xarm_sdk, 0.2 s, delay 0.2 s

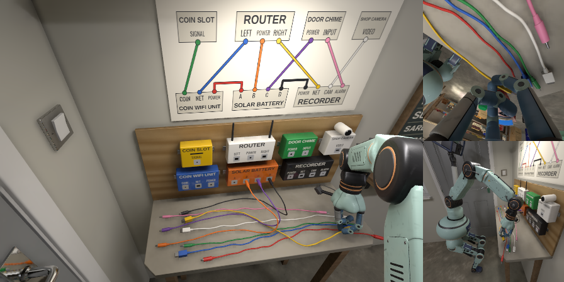R 383 -299 806, -33 3 -94, 11 -99 -7, 11, tips 0 27 100, 6 1 144, -6 1 144. Base. Head -8 34. Camera 69 198 1428, 82 -11 -56, -13 -99 0
arm.set_servo_cartesian([382.7, -299.1, 805.9, -175.5, 19.0, 7.6])
arm.set_gripper_position(63)
arm.move_thumb(0.0, 27.2, 100.2)
arm.move_index(6.3, 0.7, 143.8)
arm.move_middle(-6.2, 1.0, 143.7)
base.move(0.0, 0.0, 0.0)
head.move(-7.5, 34.1)

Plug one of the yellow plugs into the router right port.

arm.set_servo_cartesian([374.0, -301.0, 800.5, -175.5, 27.7, 2.7])
arm.set_gripper_position(114)
arm.move_thumb(0.0, 27.6, 100.3)
arm.move_index(-12.1, -1.1, 132.7)
arm.move_middle(12.6, -0.3, 132.0)
base.move(0.2, 0.0, 0.0)
head.move(-7.5, 34.2)
